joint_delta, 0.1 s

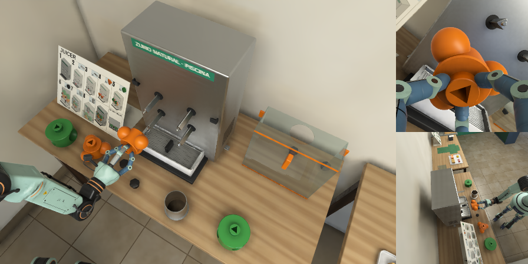R joints 37 36 127 -12 -81 86, 493 -335 203, 91 -41 -3, -40 -89 20, 33, tips 0 -25 145, 22 12 145, -20 12 145. Torso joints 198. Base. Camera 40 -637 1095, 53 4 -84, 10 -99 2

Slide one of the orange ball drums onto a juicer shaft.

R499517485507487508485t501525487i471480480m526484484 B500500500
